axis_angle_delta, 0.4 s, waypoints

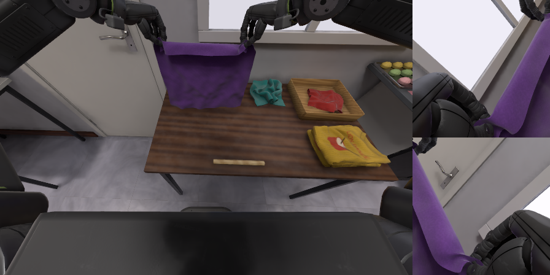R 573 -113 1142, 27 20 -94, 76 56 34, 0, tips 13 32 103, 17 44 105, 4 45 105, -11 39 102, -23 40 92. L 573 134 1142, 26 -22 -94, -72 60 -34, 0, tips 13 -36 103, 17 -47 105, 3 -44 104, -11 -41 103, -23 -42 92. Base. Head 0 58. Camera 123 0 1336, 53 0 -85, 0 -100 0

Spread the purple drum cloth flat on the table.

right position: 4.1 -0.1 -0.4; rotation: 0.59 -0.80 0.00 1.8; thumb: 0.2 1.5 -0.6; index: -0.1 -1.0 -0.4; middle: 0.0 -0.5 -0.2; ring: 0.0 0.0 0.0
left position: 4.1 0.0 -0.4; rotation: -0.74 -0.67 -0.03 1.4; thumb: 0.1 -1.3 -0.6; index: 0.0 1.0 -0.4; middle: 0.0 0.4 -0.2; ring: 0.0 0.0 0.0; little: 0.0 0.0 0.0
base: 0.0 0.0 0.0
head: 0.1 -0.1
